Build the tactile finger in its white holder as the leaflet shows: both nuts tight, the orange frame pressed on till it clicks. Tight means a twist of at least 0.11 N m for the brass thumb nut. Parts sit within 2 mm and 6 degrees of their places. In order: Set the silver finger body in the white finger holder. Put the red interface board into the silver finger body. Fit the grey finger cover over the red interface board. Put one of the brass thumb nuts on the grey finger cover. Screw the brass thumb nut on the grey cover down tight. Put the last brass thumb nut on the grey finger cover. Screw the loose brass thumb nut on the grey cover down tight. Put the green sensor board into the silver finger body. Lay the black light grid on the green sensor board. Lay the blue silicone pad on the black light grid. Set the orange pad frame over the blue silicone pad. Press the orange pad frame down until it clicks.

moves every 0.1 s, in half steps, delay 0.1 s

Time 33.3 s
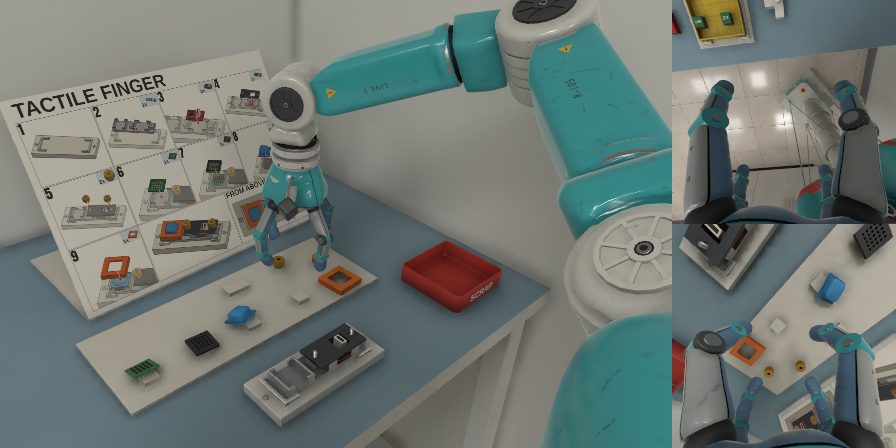C531 R486616425500600500432500573082t500449623i542500623m500544623r456500623e548540397 L447574277500600499514500599126t500573623i573500623m500427623r427500623e456534207

R473532563502494500500t500509500i488500500m500488500r512500500
R490542537t500511500i487500500m500487500r513500500
R499538514t500512500i488500500m500487500r513500500
R502522502t500512500i494500500m500494500r508500500
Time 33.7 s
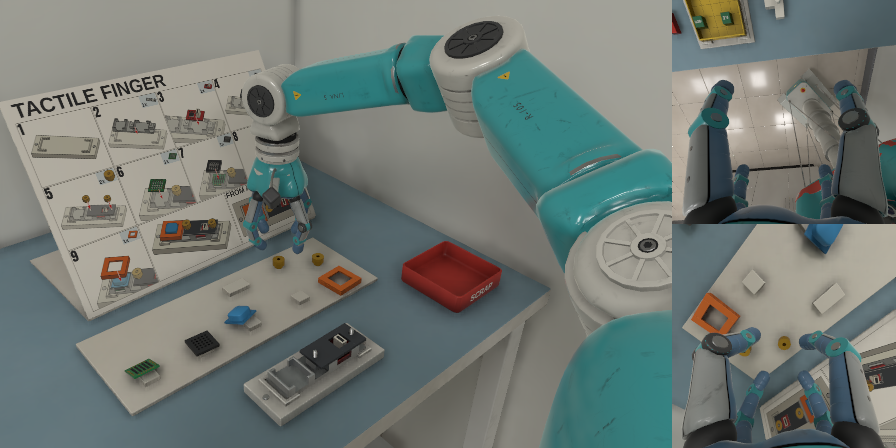C531 R480624439500600499429501570053t500462623i527500624m500529624r471500624e535549398 L447574277500600499514501599126t500573623i573500623m500427623r427500623e456534207

R502506500502500502500t500513500i495500500m500494500r506500500
Rt500510499i498500499m500498499r502500499
Rt500503498i492500497m500491497r508500497
Rt500504500i499500500m500498500r502500500
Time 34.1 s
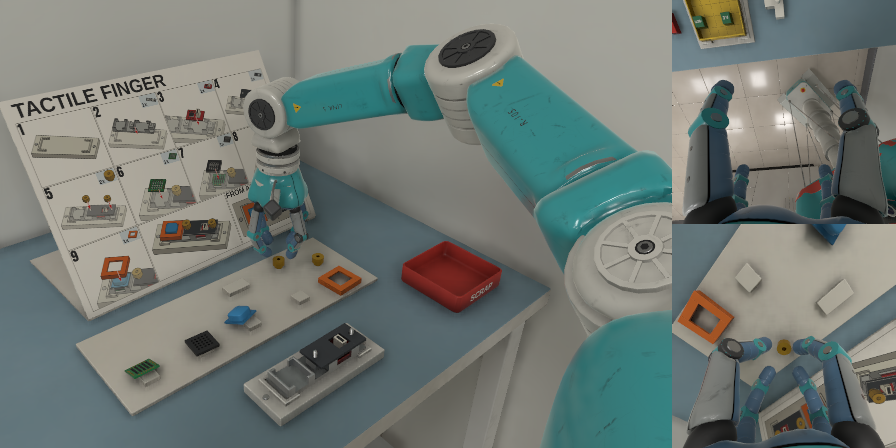C531 R480626439500600500429500570034t500475623i522500623m500523624r477500624e535550398 L447574277500600499514501599126t500573623i573500623m500427623r427500623e456534207

R500502500t500502500i496500499m500496499r504500499
R500516498t500507498i492500497m500493497r508500497
R502526498t500501500i501500500m500501500r499500500
R502528498t500502499i498500499m500498499r502500499
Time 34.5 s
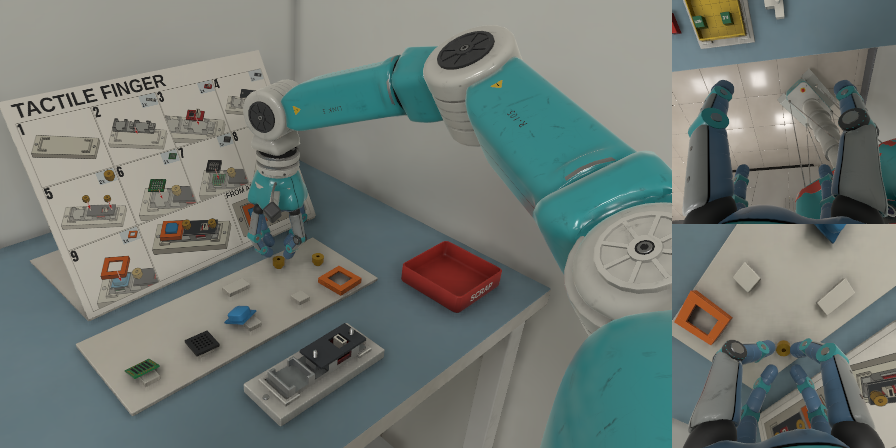C531 R480629439500600500429500570022t500480622i515500621m500516621r484500621e534551398 L447574277500600499514501599126t500573623i573500623m500427623r427500623e456534207

R502520500t500499501i506500502m500505502r495500502
R502508500i499500500m500499500r501500500
Rt500504499i494500498m500494498r506500498
Rt500500501i500500501m500500501r500500501
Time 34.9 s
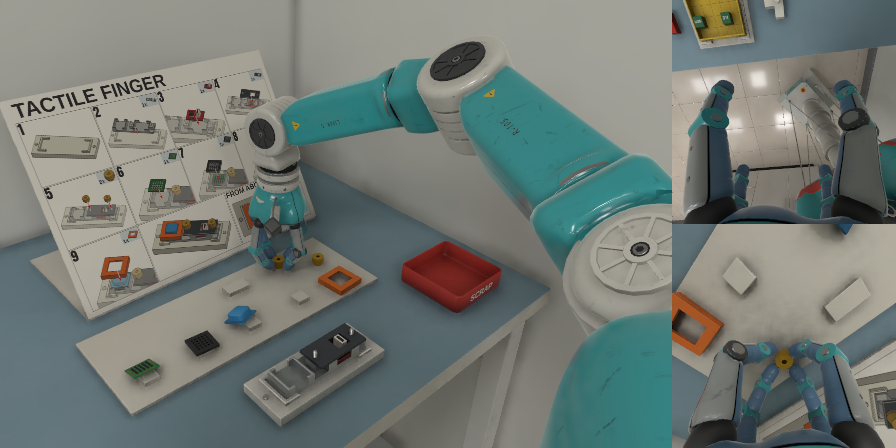C531 R480632439500600500429500570024t500480622i517500622m500518622r482500622e533553398 L447574277500600499514501599126t500573623i573500623m500427623r427500623e456534207

Rt500503501i498500502m500498502r502500502
Rt500502501i504500502m500499502r496500502
Rt500504501m500497501
Rt500505500m500495500
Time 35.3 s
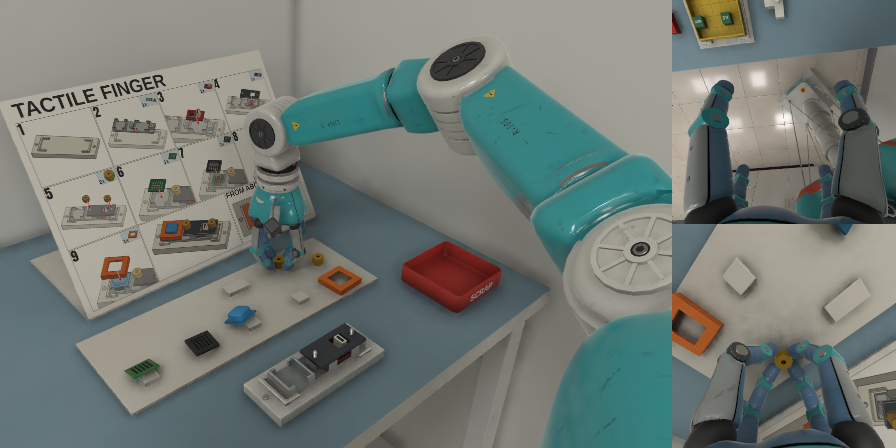C531 R480632439500600500429500570019t500483623i516500623m500515623r483500623e533553398 L447574277500600499514501599126t500573623i573500623m500427623r427500623e456534207

Rt500505500m500494500
Rt500502499i498500499m500497499r503500499
Rt500506497i491500496m500491495r509500496
Rt500510494i485500493m500485490r515500493
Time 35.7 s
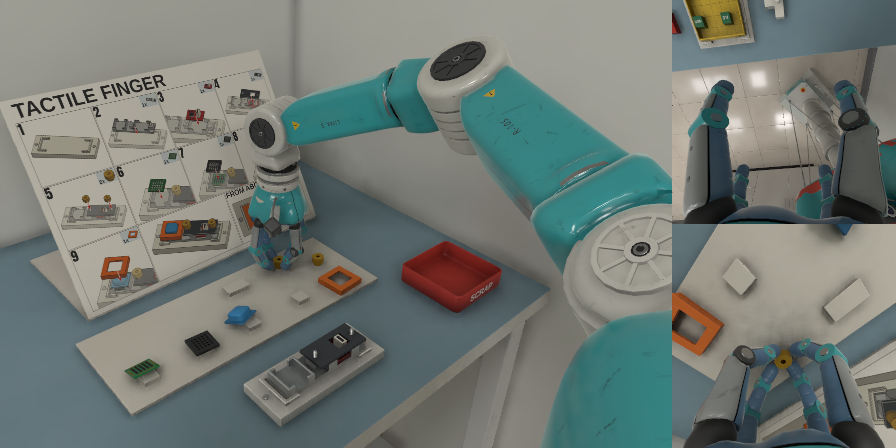C531 R480632439499600500429500570015t500485624i518500623m500513624r482500623e533553398 L447574277500600499514501599126t500573623i573500623m500427623r427500623e456534207

Rt500512493i484500492m500483489r515500492
Ri488500494m500484491r512500494
Rt500511494
hold
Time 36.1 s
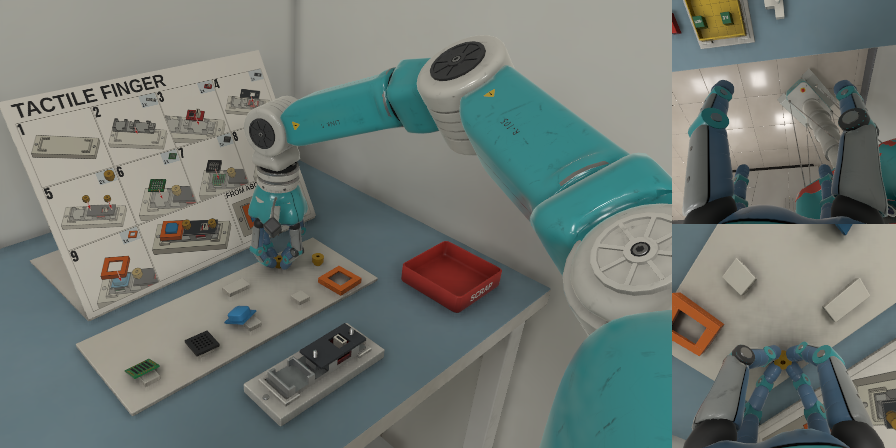C531 R480632439500600500429500570012t500486623i513500621m500512623r487500621e533553398 L447574277500600499514501599126t500573623i573500623m500427623r427500623e456534207

hold
R500478500
R502458496
R507446482500492500500
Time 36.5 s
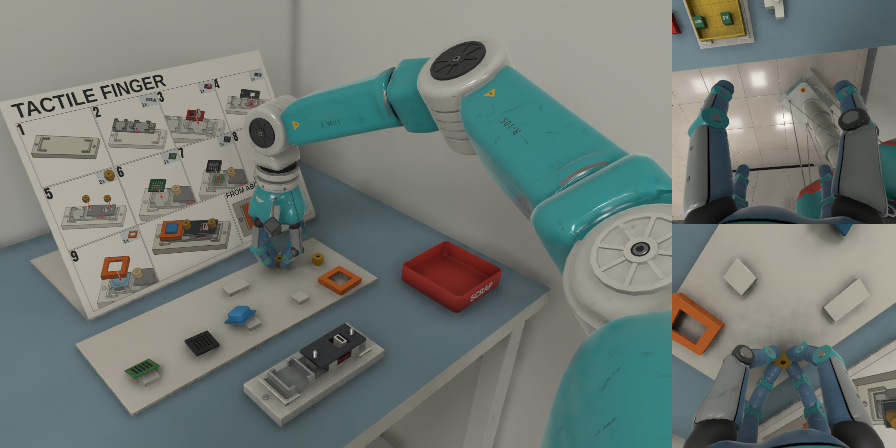C531 R479630439500600500429500570012t500486623i513500621m500512623r487500621e535551398 L447574277500600499514501599126t500573623i573500623m500427623r427500623e456534207

R512446463500484500500
R517462445500474500500
R521484431500468500500
R522496425500466500500
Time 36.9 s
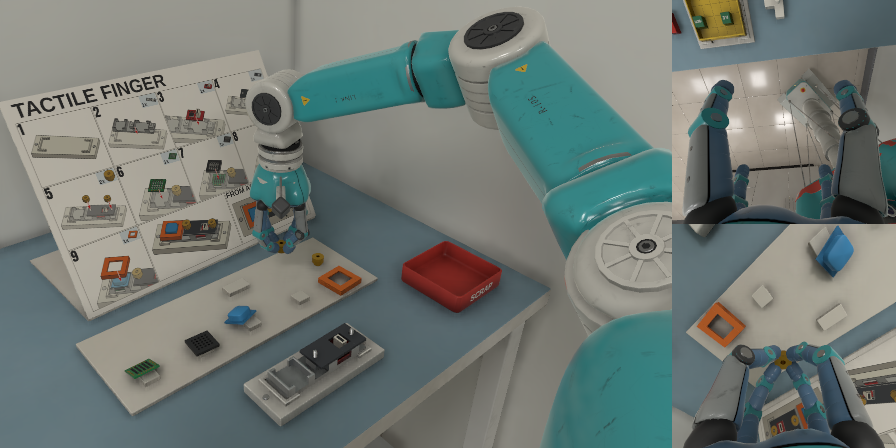C531 R482621429500600500419499559012t500486623i513500621m500512623r487500621e544543398 L447574277500600499514501599126t500573623i573500623m500427623r427500623e456534207

R522496423500464500500
R522496423500464500500
R522498425500466498500
R522498425498466498500
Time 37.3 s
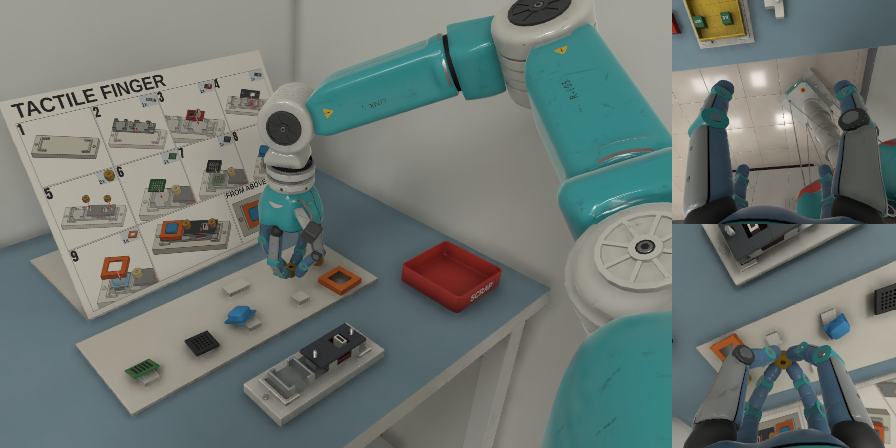C531 R486621414499600501408499539012t500486623i513500621m500512623r487500621e550539397 L447574277500600499514501599126t500573623i573500623m500427623r427500623e456534207

R522498423498464500500
R522498423500464500500
R522496425500466500500
R521496429500468500500
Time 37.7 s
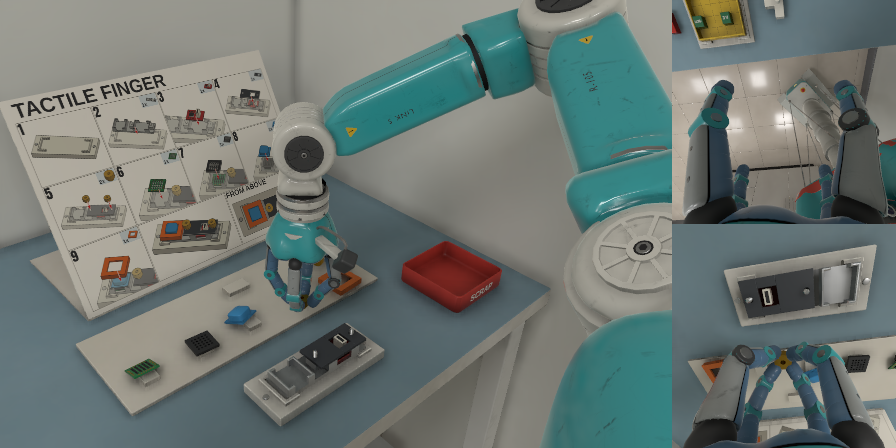C531 R491621398500600501401500513012t500486623i513500621m500512623r487500621e555536396 L447574277500600499514501599126t500573623i573500623m500427623r427500623e456534207

R519498437500470500500
R514504453498478500500
R511506469498486500500
R505504484
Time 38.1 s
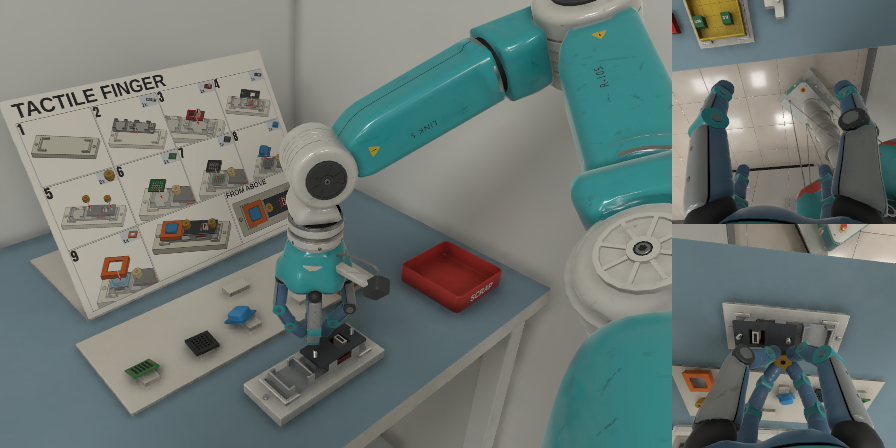C531 R495622384500600501400500492012t500486623i513500621m500512623r487500621e557534395 L447574277500600499514501599126t500573623i573500623m500427623r427500623e456534207

hold
R502498500
hold
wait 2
R500504500
